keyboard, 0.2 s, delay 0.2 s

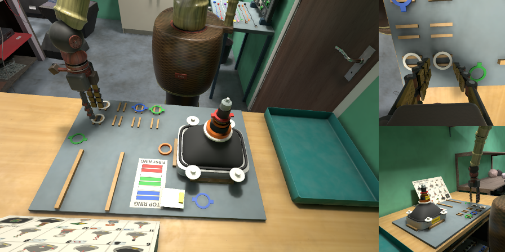R -307 563 547, 1 100 0, -1 0 -100, 50. Base. Camera 1400, 8 75 66, 99 -10 0

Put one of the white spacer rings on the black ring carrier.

> d2 s1
